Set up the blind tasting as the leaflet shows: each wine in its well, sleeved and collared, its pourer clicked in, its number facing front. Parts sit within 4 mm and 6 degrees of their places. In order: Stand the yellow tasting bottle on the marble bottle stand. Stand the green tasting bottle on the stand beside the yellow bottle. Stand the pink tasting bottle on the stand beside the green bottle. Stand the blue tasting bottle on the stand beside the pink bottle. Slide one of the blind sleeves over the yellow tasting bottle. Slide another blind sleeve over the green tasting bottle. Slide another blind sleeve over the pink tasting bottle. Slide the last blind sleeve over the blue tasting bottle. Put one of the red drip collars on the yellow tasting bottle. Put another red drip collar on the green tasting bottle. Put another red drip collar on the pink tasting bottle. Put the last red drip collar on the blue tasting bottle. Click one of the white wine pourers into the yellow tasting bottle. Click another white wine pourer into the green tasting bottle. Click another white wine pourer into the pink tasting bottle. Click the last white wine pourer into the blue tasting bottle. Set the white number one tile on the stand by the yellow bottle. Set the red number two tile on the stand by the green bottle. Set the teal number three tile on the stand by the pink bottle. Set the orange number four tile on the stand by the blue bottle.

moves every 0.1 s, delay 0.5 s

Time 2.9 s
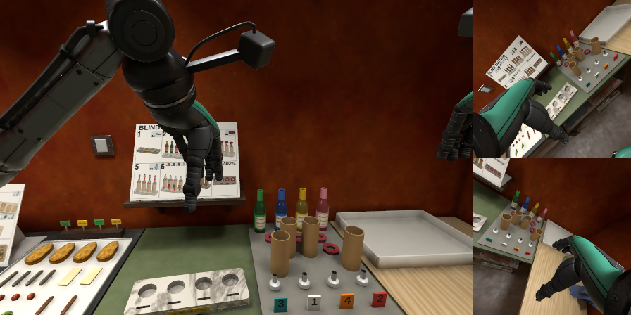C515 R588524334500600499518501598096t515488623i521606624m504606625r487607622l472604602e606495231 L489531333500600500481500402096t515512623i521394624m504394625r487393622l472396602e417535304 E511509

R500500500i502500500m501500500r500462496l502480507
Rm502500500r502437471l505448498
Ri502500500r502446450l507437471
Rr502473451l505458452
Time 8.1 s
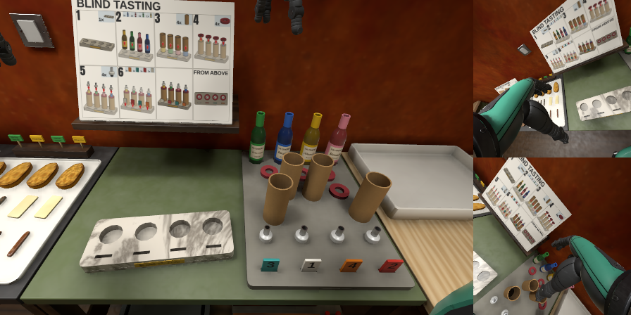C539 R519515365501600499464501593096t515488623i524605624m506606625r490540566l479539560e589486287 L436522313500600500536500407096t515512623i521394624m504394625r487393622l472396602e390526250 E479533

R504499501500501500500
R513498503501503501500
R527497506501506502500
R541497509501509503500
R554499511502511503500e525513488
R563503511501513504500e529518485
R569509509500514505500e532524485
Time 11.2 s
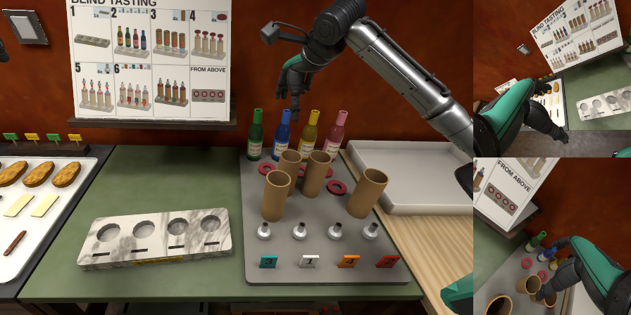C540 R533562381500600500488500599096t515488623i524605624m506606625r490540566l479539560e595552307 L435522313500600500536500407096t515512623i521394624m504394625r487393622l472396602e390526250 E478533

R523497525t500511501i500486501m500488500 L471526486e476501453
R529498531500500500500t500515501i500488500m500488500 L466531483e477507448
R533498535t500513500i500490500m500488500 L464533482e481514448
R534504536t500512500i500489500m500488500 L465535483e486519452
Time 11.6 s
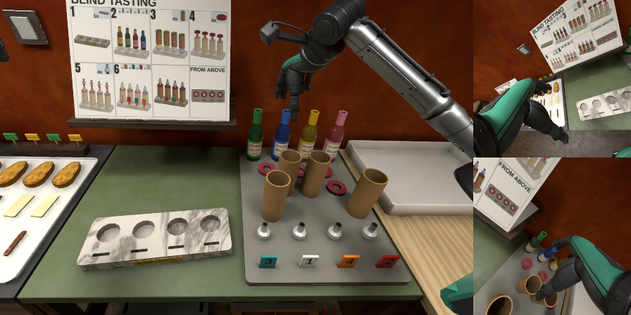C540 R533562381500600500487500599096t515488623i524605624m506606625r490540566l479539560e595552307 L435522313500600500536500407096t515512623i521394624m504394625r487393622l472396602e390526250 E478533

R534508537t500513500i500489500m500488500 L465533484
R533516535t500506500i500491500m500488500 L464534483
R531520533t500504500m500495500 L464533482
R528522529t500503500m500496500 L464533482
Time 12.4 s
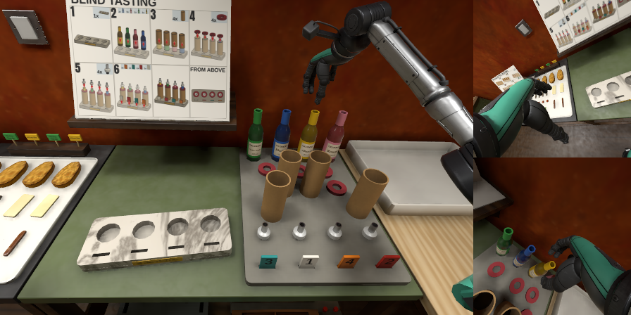C540 R557566408500600499487501599050t515513624i524578626m506579625r490540566l479539560e591549310 L407549300500600500536500407096t515512623i521394624m504394625r487393622l472396602e376534211 E478533

Ri500501500 L471527485
Rr500500501 L478520489
Rm500501500 L488511495
hold
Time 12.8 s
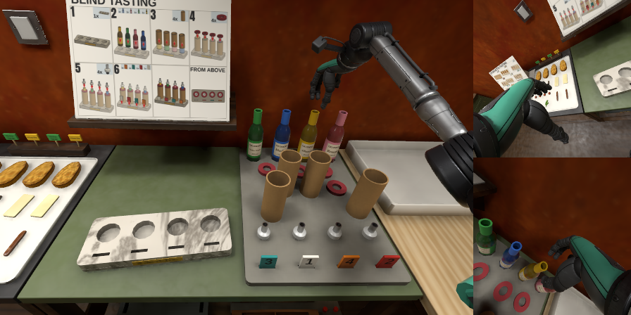C540 R565574416500600499487501599046t515515624i524576626m506577625r490540566l479539560e586549313 L392563293500600500536500407096t515512623i521394624m504394625r487393622l472396602e379535191 E478533

L500499500
hold
hold
hold
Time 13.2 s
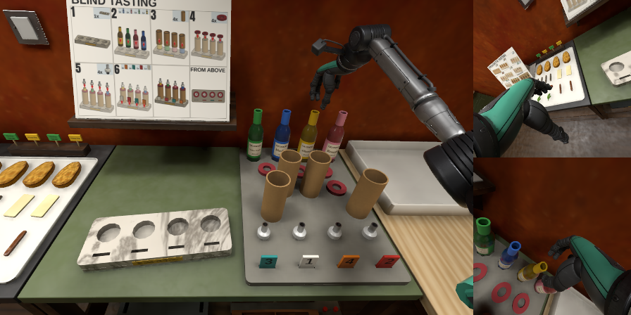C540 R565575416500600500487500599043t515518624i524576625m507576625r490541566l479540559e586550313 L380574288500600500536500407096t515512623i521394624m504394625r487393622l472396602e382533180 E478533

R500507501
R500516503 L500500500
R499523503
R499525502
R500523501
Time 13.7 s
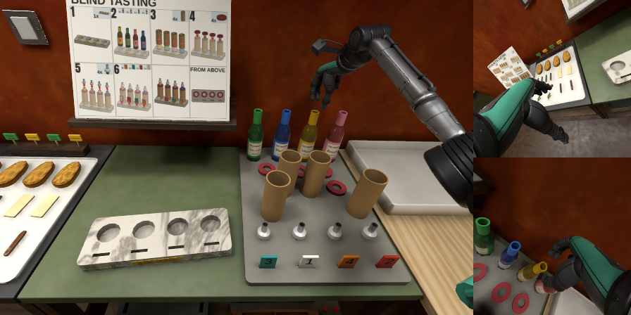C540 R565575416500600500487500599044t515518624i524576625m507576625r490541566l479540559e586550313 L380574288500600500536500407096t515512623i521394624m504394625r487393622l472396602e383533179 E478533

R500518500
R500510500
hold
hold
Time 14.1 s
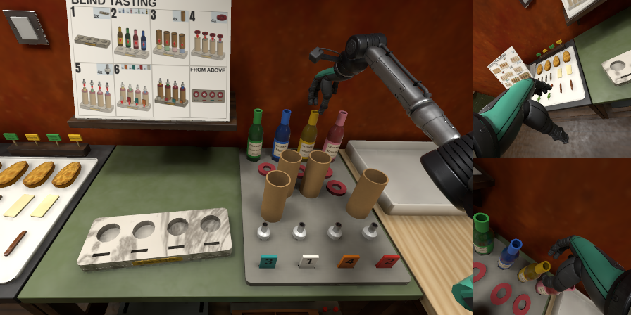C540 R565580417500600499487501599044t515518624i524576625m507576625r490541566l479540559e586552313 L380574288500600500536500407096t515512623i521394624m504394625r487393622l472396602e383533179 E478533

hold
Rt500506500i500494500m500494500
Rt500511500i500488500m500489500
Rt500512500i500488500m500488500
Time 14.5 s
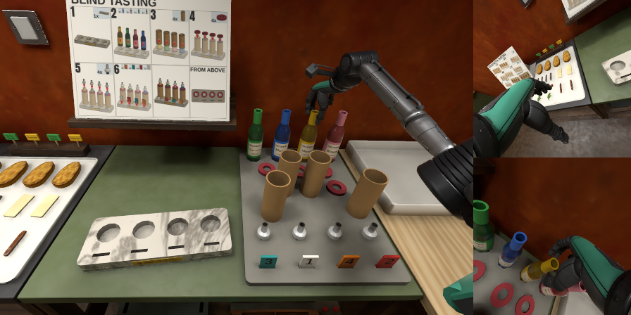C540 R565588417500600499487501599044t515518624i524576625m507576625r490541566l479540559e586555312 L380574288500600500536500407096t515512623i521394624m504394625r487393622l472396602e383533179 E478533

Rt500511500i500487500m500488500
Rt500509500i500494500m500495500
Rt500500499i500499500m500499500
Rt501507497i499497498m499497498r500500499
Rt502514495i498493497m499493497r500500497l500500497
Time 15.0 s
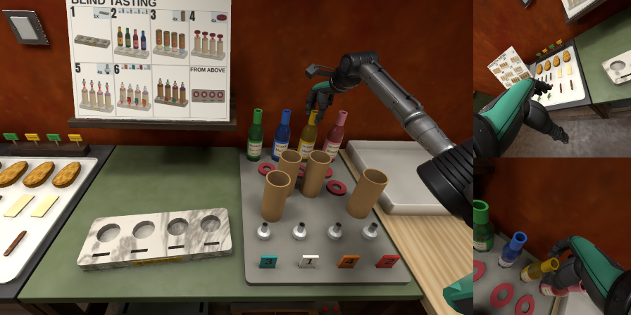C540 R565588417500600500487500599029t515525624i524568626m507569625r490541566l479540559e586555312 L380574288500600500536500407096t515512623i521394624m504394625r487393622l472396602e383533179 E478533

Rt502519494i498490497m499491496
Rr500500497l501500497
R500497499r500500497l501501498
R500494499l501501498
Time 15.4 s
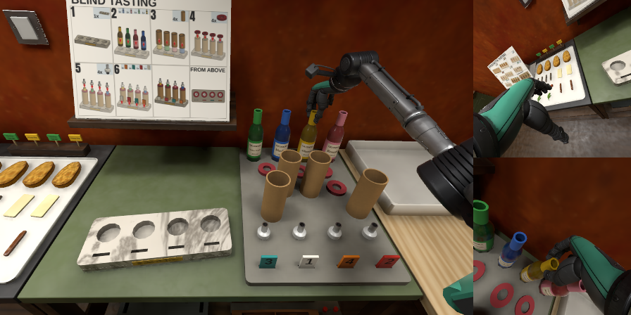C540 R565588417500600500487500599020t515528625i524563626m507564626r490541566l479540559e586555312 L380574288500600500536500407096t515512623i521394624m504394625r487393622l472396602e383533179 E478533

R500488499i498490497r500500497l500500498
R498479497r500500497l500500498
R495469493
R492460488r500501497l500501498
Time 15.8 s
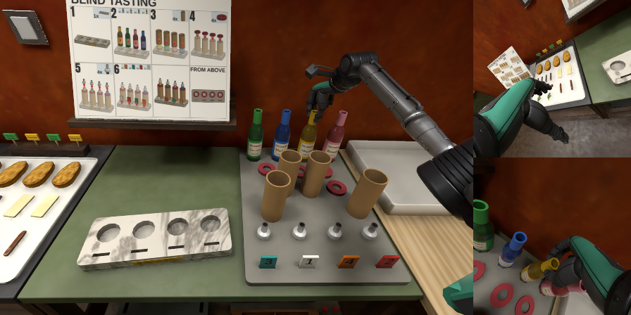C540 R565588417500600500487500599017t515530624i524562626m506562625r490540563l479540556e586555312 L380574288500600500536500407096t515512623i521394624m504394625r487393622l472396602e383533179 E478533

R488455482e509487498
R483454476e510488496
R479455471e508490497
R474458468t501518495r500501499l500501499e506491498
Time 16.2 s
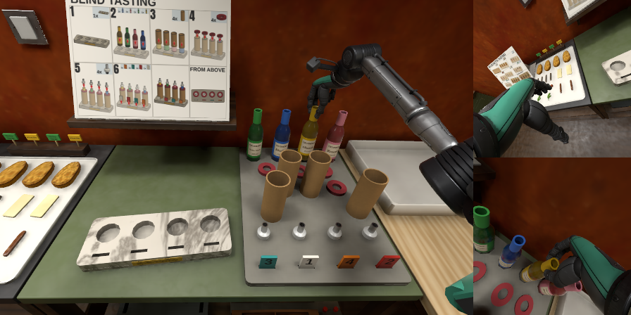C540 R564583416500600499487501599017t515530624i523562626m505562625r490540559l479540553e586554312 L380574287500600500536500407096t515512623i521394624m504394625r487393622l472396602e383533179 E478533

R470462465
R467467464499499500500
R464471464r499501499
R460475465499498501500
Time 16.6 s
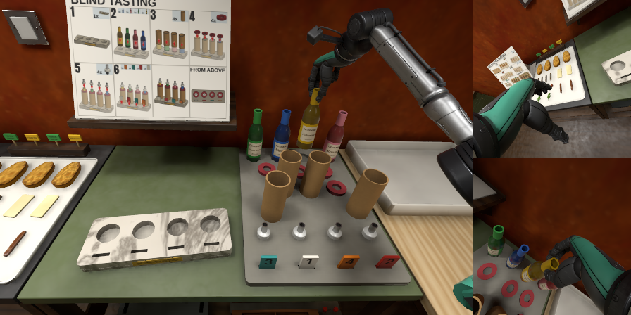C540 R558565409500600500488500599017t515530624i523562626m505562625r490541557l478541552e590549311 L380574288500600500536500407096t515512623i521394624m504394625r487393622l472396602e383533179 E478533

R456481467
R453486469499498500500
R450492470499497500500
R448496472499497500500
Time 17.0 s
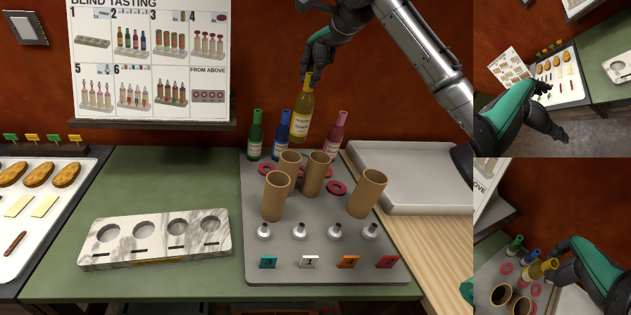C540 R546550394500600501487500599017t515530624i523562626m505562625r490542556l478542551e592546310 L380574288500600500536500407096t515512623i521394624m504394625r487393622l472396602e383533179 E478533

R448500474499498500500e474499511
R448503474499497500500
R448505474499497500500
R449505473500497500500
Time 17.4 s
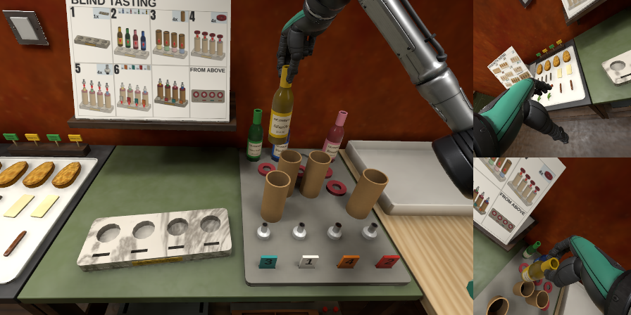C540 R527544380500600500485500599017t515530624i523562626m505562625r490543556l478542551e587546313 L380574288500600500536500407096t515512623i521394624m504394625r487393622l472396602e383533179 E478533

R449506473500496501500e474493507
R450507473500496501500e474491506
R450508473500497500500e470494505
R449509473499497500500e468490504
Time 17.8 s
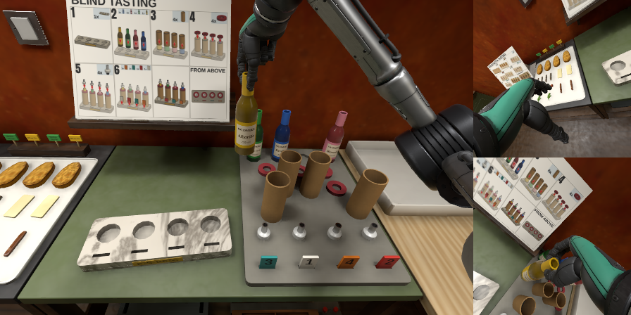C540 R505545369500600500481500598017t515530624i523562626m505562625r490543556l478542551e576546318 L380574288500600500536500407096t515512623i521394624m504394625r487393622l472396602e383533179 E478533

R449510474499497501500e467492502
R450511476500497501500e464498499
R451514476500497500500e461501497
R451517477500498500500e461502495
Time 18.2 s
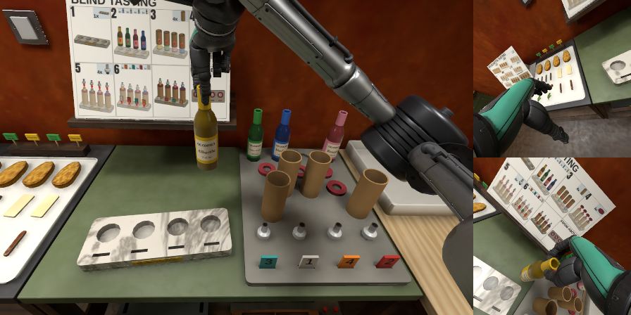C540 R484548358500600500476500597017t515530624i523562626m505562625r490543556l478542551e564545321 L380574288500600500536500407096t515512623i521394624m504394625r487393622l472396602e383533179 E478533

R451520478500498501500t500517494i499489496m501492497e464498494
R452522479e468488493
R457524481e471488492
R462526484e472497491
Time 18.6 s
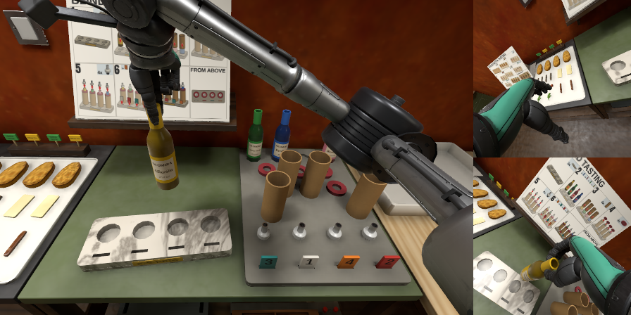C540 R462554347500600499472501596017t515530624i523562626m505562625r490543556l478542551e549543322 L380575288500600500536500407096t515512623i521394624m504394625r487393622l472396602e383533179 E478533

R470526487
R478523491t503518495i497491497
R486516494
R494510496
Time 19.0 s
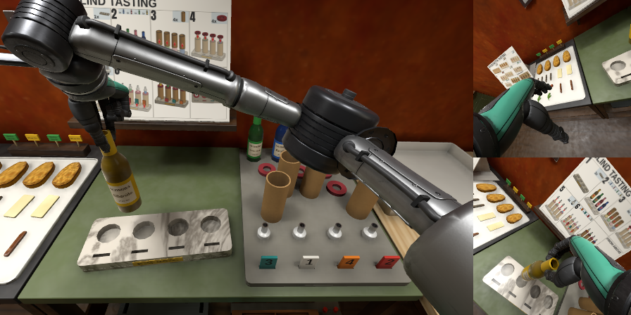C540 R441563338500600499470501595017t513530624i525561625m507562625r490543556l478542551e533541319 L380575288500600500536500407096t515512623i521394624m504394625r487393622l472396602e383533179 E478533

R498505498
hold
R500499500
hold
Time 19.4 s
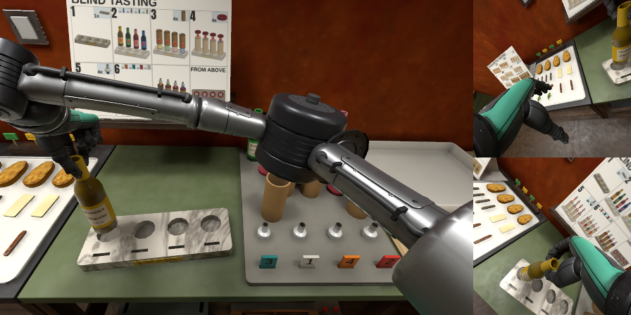C540 R429574333500600499470501595017t513530624i524561625m507563625r490543556l478542551e522542316 L380574287500600500536500407096t515512623i521394624m504394625r487393622l472396602e383533179 E478533

Rt504518494
hold
hold
hold
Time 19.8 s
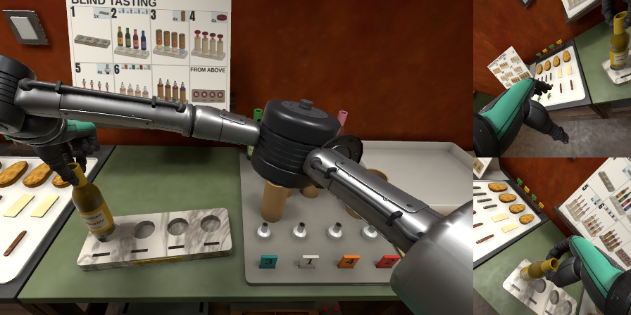C540 R428576332500600499470500595017t513530624i524562625m507563625r490543556l478542551e521543315 L380574288500600500536500407096t515512623i521394624m504394625r487393622l472396602e383533179 E478533

hold
R501497500
hold
hold
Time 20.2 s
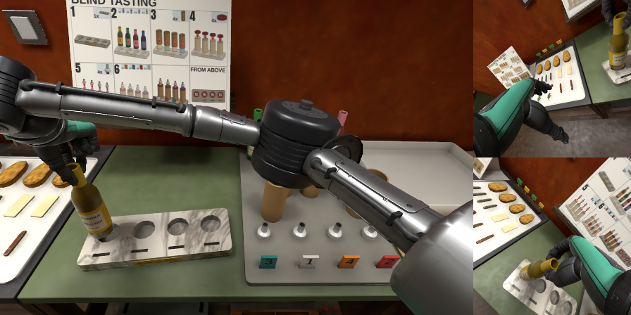C540 R428577332500600499470500595017t515530624i524562626m507562625r490543556l478542551e521543315 L380574288500600500536500407096t515512623i521394624m504394625r487393622l472396602e383533179 E478533

hold
hold
hold
hold
